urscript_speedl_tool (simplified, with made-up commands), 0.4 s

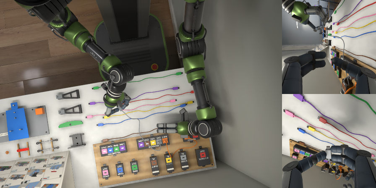R -89 1305 35, 14 93 -34, 72 14 68, 9, tips 0 -14 129, 12 12 131, -12 11 130. L 75 1286 -51, -97 25 -1, 25 97 -4, 14, tips 0 16 129, 12 -15 130, -12 -15 130. Base. Camera 1401, 0 100 8, 100 0 0

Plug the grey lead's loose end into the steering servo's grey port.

right: speedl(in_tool([-0.132, -0.061, 0.027, 0.14, -0.56, -0.34]), a=5)
right: rq_move(255)
right: set_thumb([0.000, 0.000, 0.000])
right: set_index([0.000, 0.000, 0.000])
right: set_middle([0.000, 0.000, 0.000])
left: speedl(in_tool([-0.011, -0.074, 0.130, 0.00, 0.00, 0.00]), a=5)
left: rq_move(226)
left: set_thumb([0.000, 0.000, 0.000])
left: set_index([0.000, 0.000, 0.000])
left: set_middle([0.000, 0.000, 0.000])
set_base([0.000, 0.000, 0.000])
